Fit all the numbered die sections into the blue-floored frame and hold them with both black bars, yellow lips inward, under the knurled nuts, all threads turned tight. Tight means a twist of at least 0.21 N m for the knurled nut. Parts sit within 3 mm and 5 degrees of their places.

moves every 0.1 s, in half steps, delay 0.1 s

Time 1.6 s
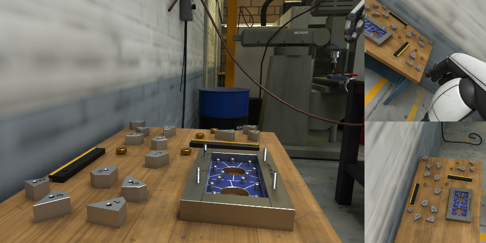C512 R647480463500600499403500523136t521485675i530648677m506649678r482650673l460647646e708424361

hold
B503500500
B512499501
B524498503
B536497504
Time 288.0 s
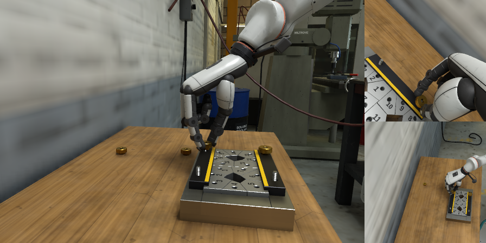C512 R511543401498600499400498492001t508549677i538578678m509563598r486559588l470558580e635432382

Rt514509497i491492496
Rt515510497i491491496
Rt515511496i493489496
Rt513513496i494488496
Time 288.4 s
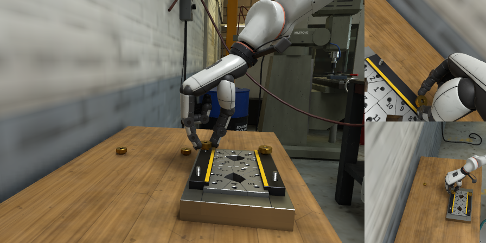C512 R511543400498600499400498492009t516544677i528585679m509563598r486559588l470558580e635432382

Rt511515496
Rt505501499i497500499
Rt502498499i499503499
Rt501497499
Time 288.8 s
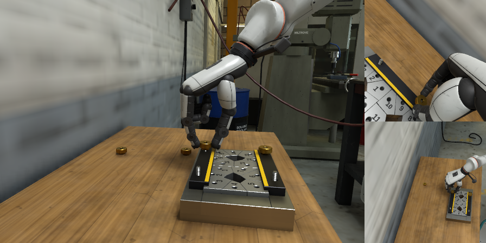C512 R511543401498600499400498492012t526542677i522587678m509563598r486559588l470558580e634432382

Rt495498500i504502500
Rt486501500i512499500
Rt481506500i518494500
Rt483509500i516491500
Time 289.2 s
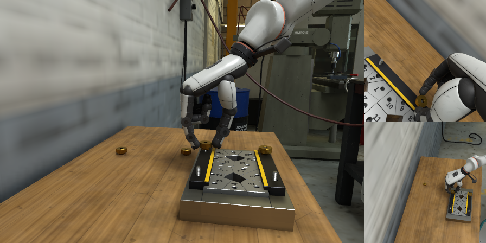C512 R511543400498600499400498492014t516540676i530588678m509563598r486559588l470558580e635432382

Rt493510500i507491500
Rt503511499i498490498
Rt510513498i493488496
Rt512509499i494491497
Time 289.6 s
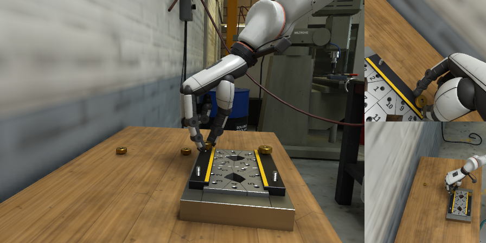C512 R511543401498600499400498492000t506550676i540577677m509563598r486559588l470558580e635432382

Ri494492497
Rt512507499i494493497
Rt512508498i493493497
Rt513509497i492492496
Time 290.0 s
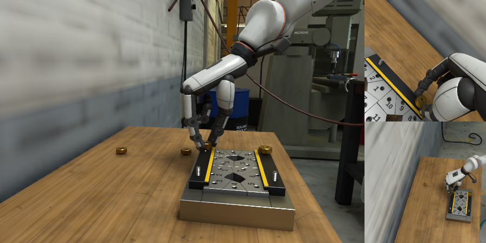C512 R511543401498600499400498492002t509548677i537579678m509563598r486559588l470558580e635432382

Rt514510497i492491496
Rt514511496i492490496
Rt513513496i494489496
Rt511514496i496487496
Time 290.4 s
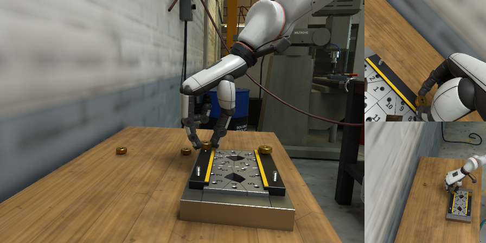C512 R511543401498600499400498492009t519543677i526585679m509563598r486559588l470558580e634432382

Rt506501499i497500499
Rt504499499i498502499
Rt503497499i499504499
Rt498497500i501503500
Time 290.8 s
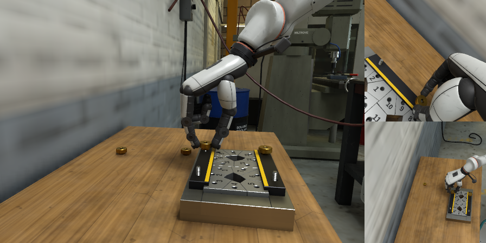C512 R511543400498600499400498492012t526542676i522587678m509563598r486559588l470558580e634432382

Rt490499500i509501500
Rt482504500i516496500
Rt481509500i517491500
Rt489510500i511491500
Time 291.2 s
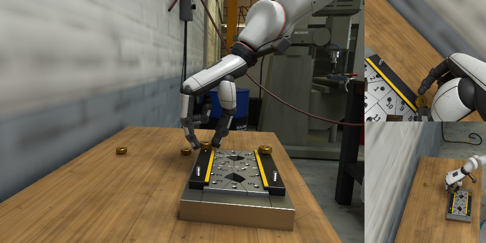C512 R511543400498600499400498492012t512542676i535587678m509563598r486559588l470558580e635432382

Rt499510500i501490499
Rt508511499i495488497
Rt510512498i493488496
Rt511509499i494491497
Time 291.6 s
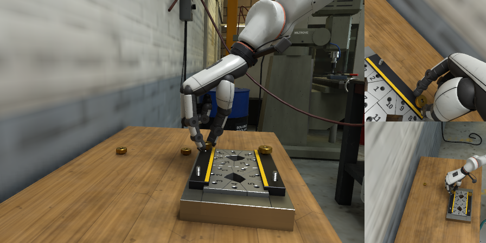C512 R511543401498600499400498492000t506550677i540578678m509563598r486559588l470558580e635432382

Rt511508499i493492497
Rt513508498i493492496
Rt514508497i493492496
Rt515510496i492491495
